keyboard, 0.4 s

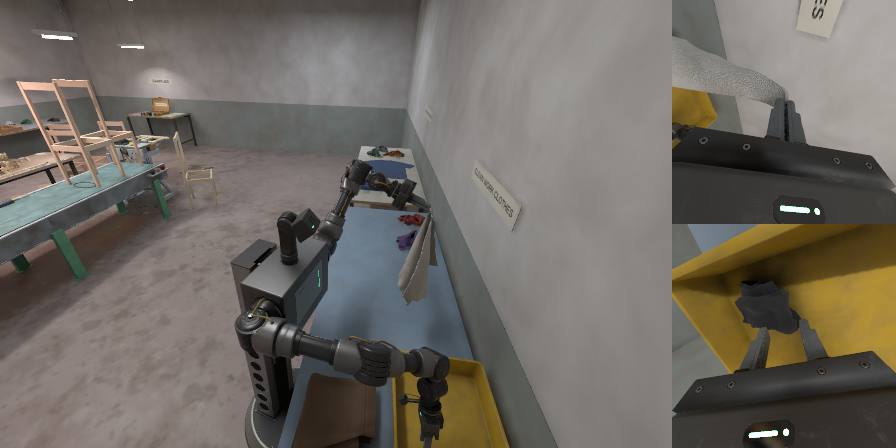R 315 1088 432, -6 92 -39, 14 39 91, 42. L 353 468 948, 87 31 -38, 29 -95 -12, 3. Base. Camera 1180, 1 50 86, 100 -2 0

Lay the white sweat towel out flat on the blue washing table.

R> a3 r24 w4 i5 l1 L> x1
